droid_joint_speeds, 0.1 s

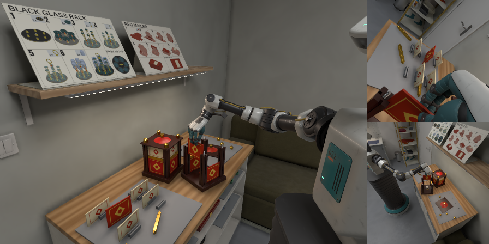R joints 20 71 74 102 -83 -67, 424 -563 259, 11 1 -99, 61 79 7, 0, tips 15 39 124, 24 54 125, 6 53 125, -10 43 56, -22 42 51. Torso joints 443. Base. Camera 346 436 724, 14 -93 -33, -99 -15 0

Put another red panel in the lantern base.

[-0.09, -0.27, -0.18, -0.24, 0.12, -0.24, 1.00, 0.000, 0.000, 0.000, 0.000, 0.000, 0.000, 0.000, 0.000, 0.000, 0.000, 0.000, 0.000, 0.000, 0.000, 0.000, 0.000, 0.000, 0.000, 0.00]
